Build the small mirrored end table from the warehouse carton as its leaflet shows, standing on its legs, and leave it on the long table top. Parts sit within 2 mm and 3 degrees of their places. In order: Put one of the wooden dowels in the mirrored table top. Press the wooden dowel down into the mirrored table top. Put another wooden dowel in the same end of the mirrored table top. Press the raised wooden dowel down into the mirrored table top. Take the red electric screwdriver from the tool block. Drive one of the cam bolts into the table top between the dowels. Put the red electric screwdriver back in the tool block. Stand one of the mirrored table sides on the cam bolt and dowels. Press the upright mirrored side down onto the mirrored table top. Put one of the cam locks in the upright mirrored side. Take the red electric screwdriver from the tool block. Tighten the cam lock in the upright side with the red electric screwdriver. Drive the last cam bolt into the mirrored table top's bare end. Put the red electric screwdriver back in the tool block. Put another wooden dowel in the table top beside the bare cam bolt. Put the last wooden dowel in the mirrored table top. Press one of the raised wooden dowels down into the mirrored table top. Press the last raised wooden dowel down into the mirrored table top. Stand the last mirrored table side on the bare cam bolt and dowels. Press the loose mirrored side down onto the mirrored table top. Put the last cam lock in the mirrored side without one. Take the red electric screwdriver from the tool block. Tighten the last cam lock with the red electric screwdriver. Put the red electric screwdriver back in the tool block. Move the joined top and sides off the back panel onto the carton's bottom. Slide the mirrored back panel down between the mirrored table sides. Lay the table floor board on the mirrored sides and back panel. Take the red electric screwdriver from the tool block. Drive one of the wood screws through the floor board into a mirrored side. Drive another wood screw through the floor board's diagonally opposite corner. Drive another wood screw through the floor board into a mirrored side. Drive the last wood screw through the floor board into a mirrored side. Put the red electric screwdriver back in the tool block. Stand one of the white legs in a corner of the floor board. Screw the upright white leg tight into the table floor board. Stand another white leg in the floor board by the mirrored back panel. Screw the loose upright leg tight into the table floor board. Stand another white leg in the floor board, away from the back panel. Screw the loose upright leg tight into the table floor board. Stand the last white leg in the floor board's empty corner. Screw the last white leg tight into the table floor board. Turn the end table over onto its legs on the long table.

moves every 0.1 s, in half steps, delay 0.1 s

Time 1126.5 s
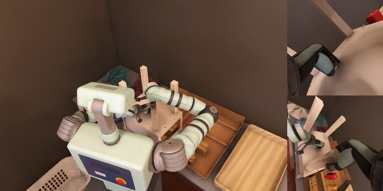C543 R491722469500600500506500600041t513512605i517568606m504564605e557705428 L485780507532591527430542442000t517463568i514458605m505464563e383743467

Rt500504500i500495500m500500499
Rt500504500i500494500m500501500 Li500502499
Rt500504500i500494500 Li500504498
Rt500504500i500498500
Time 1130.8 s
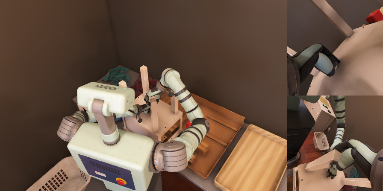C543 R491722469499600500400499505026t505520603i519557605m506561605e548725427 L485780507532591527430542442000t517463568i515459605m505464563e383742467

hold
Rt513550466i498465481m500483492 Li500503499
R501500498 Li500503499
hold
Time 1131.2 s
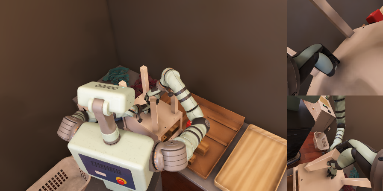C543 R491722470500600500400499505027t514519604i518559605m504559604e548724427 L485780507533591527430542442000t517463568i515461604m505464563e383742467

Rt504532487i499478492m500491497
Rt498503500i500497500m500499501
Rt498499500i500501500m500501500
Rt498499500m500502500 Li500503499
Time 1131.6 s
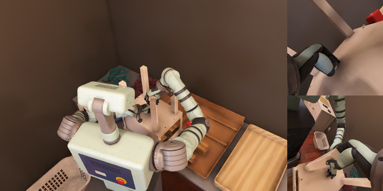C543 R491722470500600500400500506028t516519604i517560606m504559605e548724427 L485780507533591527430542442000t517463568i514460604m505464563e383742467

Rt500499499i500501499m500502499
Rt500498500i500502500m500502500
Rt500492500i501507500m500508501
Rt499488500i501513500m500513501
